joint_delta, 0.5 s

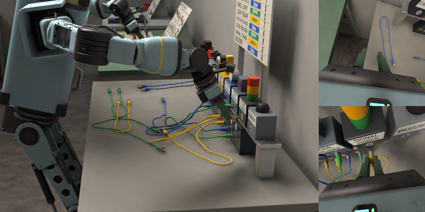R joints 112 69 -109 92 -104 49 29, 572 -464 143, 52 0 -85, 1 -100 1, 13. L joints 114 102 -101 141 -116 65 45, 365 416 196, 57 1 -82, 2 -100 0, 33. Torso joints 487. Base. Camera 247 -1784 649, 8 94 -33, 100 -9 0

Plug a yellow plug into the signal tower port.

R494482506467513493477487 B500500500
